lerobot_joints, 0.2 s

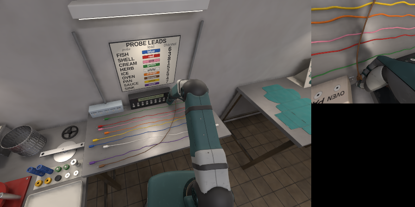R joints -4 59 82 7 -132, 762 13 898, 80 -39 -45, -16 59 -79, 2, tips 16 37 125, 16 62 126, 7 45 62. Torso joints 710. Base. Head 0 48. Camera 19 172 1661, 67 -1 -74, -1 -100 0
{"j1.pos": -3.9, "j2.pos": 58.7, "j3.pos": 81.5, "j4.pos": 7.0, "j5.pos": -131.8, "grip.pos": 2, "thumb_x.pos": 16.3, "thumb_y.pos": 36.7, "thumb_z.pos": 124.5, "index_x.pos": 15.9, "index_y.pos": 61.5, "index_z.pos": 126.5, "middle_x.pos": 6.6, "middle_y.pos": 45.2, "middle_z.pos": 62.5, "t1.pos": 710.5, "forward.pos": 0.0, "left.pos": 0.0, "turn_left.pos": 0.0, "pan.pos": -0.5, "tilt.pos": 48.1}

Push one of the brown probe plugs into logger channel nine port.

{"j1.pos": -3.9, "j2.pos": 58.5, "j3.pos": 81.9, "j4.pos": 7.1, "j5.pos": -131.6, "grip.pos": 8, "thumb_x.pos": 15.7, "thumb_y.pos": 30.7, "thumb_z.pos": 124.5, "index_x.pos": 15.4, "index_y.pos": 66.5, "index_z.pos": 125.9, "middle_x.pos": 6.6, "middle_y.pos": 45.2, "middle_z.pos": 63.5, "t1.pos": 710.5, "forward.pos": 0.0, "left.pos": 0.0, "turn_left.pos": 0.0, "pan.pos": -0.5, "tilt.pos": 48.0}
